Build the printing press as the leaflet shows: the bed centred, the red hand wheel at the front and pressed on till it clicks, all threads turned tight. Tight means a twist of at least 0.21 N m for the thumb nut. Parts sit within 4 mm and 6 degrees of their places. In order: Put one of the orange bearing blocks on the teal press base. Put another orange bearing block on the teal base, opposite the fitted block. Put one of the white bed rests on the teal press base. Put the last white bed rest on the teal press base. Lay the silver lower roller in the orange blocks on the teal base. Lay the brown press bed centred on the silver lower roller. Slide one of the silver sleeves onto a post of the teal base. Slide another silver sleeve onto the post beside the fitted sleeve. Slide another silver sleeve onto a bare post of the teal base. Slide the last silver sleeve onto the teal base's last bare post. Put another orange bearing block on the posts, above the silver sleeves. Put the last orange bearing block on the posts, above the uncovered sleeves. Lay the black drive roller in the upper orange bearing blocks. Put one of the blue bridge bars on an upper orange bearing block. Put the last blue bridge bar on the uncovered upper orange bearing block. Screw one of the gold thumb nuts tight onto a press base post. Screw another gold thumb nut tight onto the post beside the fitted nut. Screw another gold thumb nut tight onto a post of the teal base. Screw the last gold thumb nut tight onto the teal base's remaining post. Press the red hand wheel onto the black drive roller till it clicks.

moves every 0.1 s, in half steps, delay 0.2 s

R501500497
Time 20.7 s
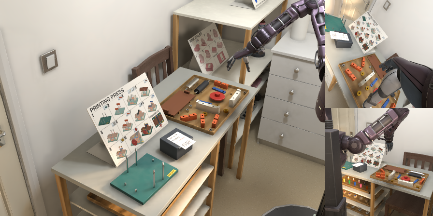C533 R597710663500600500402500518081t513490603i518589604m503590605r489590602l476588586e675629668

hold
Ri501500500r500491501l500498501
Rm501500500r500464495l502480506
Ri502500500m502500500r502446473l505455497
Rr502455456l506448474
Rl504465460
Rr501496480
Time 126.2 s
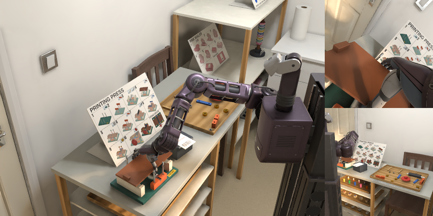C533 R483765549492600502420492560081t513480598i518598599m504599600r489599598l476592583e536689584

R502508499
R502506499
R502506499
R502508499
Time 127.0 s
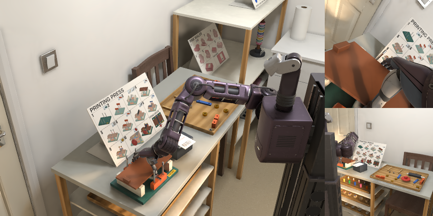C533 R483769549492600503420492559081t513480598i518598599m504599600r489599598l476592583e536692584

hold
R502500499502500499500
R502500499
hold
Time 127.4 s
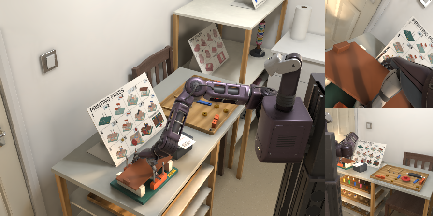C533 R483770549492600502420492560081t513479598i518598599m504599600r489599598l476592583e536693584

hold
R502502499t498504502i500494503m500496501r500496502
Rt501500500i500499500m500500501r500500501
Rt499498499i500502499m500502499r500502498l500502498
Rt500496497i500504497m500504497r500504497l500504497
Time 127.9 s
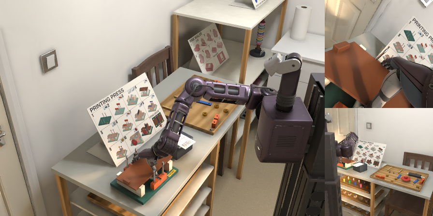C533 R483770549493600503420493560081t513479598i518599599m504599600r489599598l476592583e536693584

Rt498494496i500506496m500505495r500507494l500508493
Rt496496496i500504497r500505496l499508493
Rt498498497m500502498
Rt500500499
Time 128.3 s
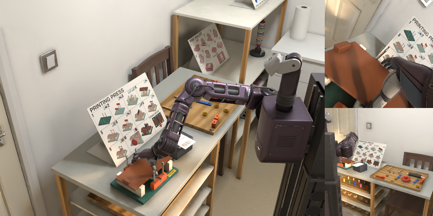C533 R483771549493600503420492560081t513474595i518604595m504603597r489604594l476598578e536693583

R502492499t502501501
R502480499e502482496
R502460499
R502440496
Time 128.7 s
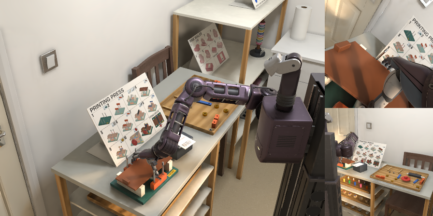C533 R483771549492600503420492559081t512473593i518604595m504605595r489605592l475601574e536693583

R501430497
R502434499
R502448499
R502466499
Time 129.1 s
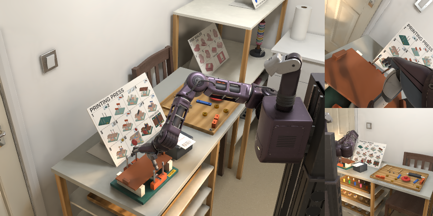C533 R483759549492600503420492559081t512474594i518604595m504605595r489605592l475601574e537685585

R502480499
hold
hold
hold
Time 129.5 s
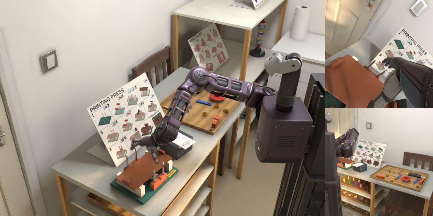C533 R483753549492600503420492560081t512474594i518604595m504605595r489605592l475601574e538682586

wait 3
R501500497
hold
hold
R503500498
hold
hold
R502498499t500502501i500498502m500499501r500498501
Rt500506504i501493505m500496503r500480506l500494505
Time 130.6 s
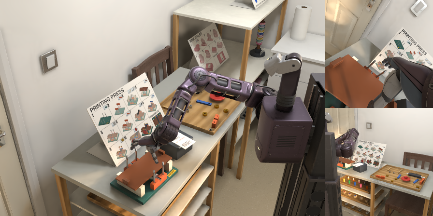C533 R483753549492600503420492560081t512474594i518604595m504605596r489605592l475601574e538682586

Rt501511507i501488508m501490507r500446498l503466515
Rt501513508i501487508m502487509r502435475l506439501
Rt500510506m502489507r502451460l506440473
Rt500506503r502479468l504464464
Rm500497501r501495485
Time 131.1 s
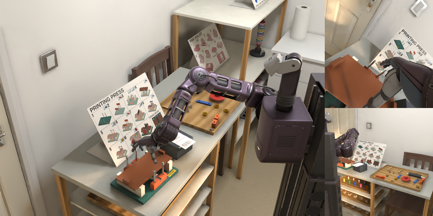C533 R483753549492600503420492560081t513483600i519595602m504596602r489555592l478569589e538682586

Ri501500500r500499496l501499493
R502496499r500500495l501500496
R505482504r500500496e506484506
R510468515500498500500r500500498l500500498e512472519
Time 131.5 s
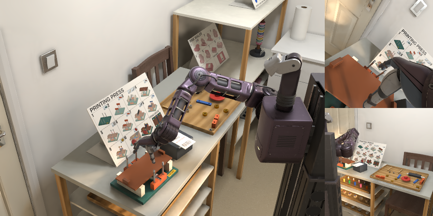C533 R483753549492600503420492560081t513489603i520588605m505590605r491534559l482533553e538682586

R522464547500490500500r500500499l500500499e523460559
R536472581499482498500t500505502i500495501m500494500e534460596
R548488607499476498500t500512502i500488501m500488500e544470623
R552504614499474498500t500511501i500489500m500488500e552486628
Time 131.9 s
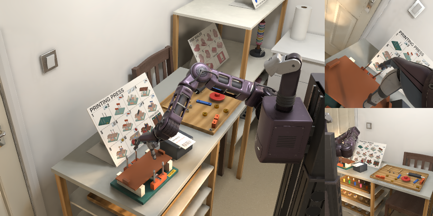C533 R485749552492600503419492558081t513489603i520588605m505590605r491534556l482533551e540678590

R552516614499472498500t499512500m500488500e559510636
R551518612498472497500t499509500i500494499m500488500e569540645
R553520611500474496500t500511500i500489500m500488500e583568651
R551520612501474497500t500512500i500488500m500488500e596584638
